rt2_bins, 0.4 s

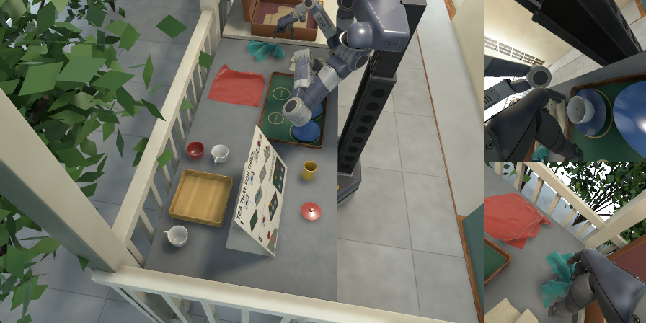R 362 -286 152, 0 0 -100, 100 0 0, 62, tips 15 -6 124, 15 99 125, 6 44 74, -10 40 66, -21 39 60. L 201 -28 120, 21 -29 -93, 80 60 -1, 96, tips 15 12 123, 24 -105 124, 7 -106 126, -10 -40 66, -22 -39 60. Base. Camera 323 1336 1270, 9 -56 -82, -99 -16 0

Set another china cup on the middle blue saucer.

0 128 128 128 128 128 128 91 128 128 128 128 128 128 128 128 128 128 128 128 128 128 128 148 148 134 128 125 185 0 128 128 128 128 128 128 128 128 128 128 128 128 128 128 128 128 128 128
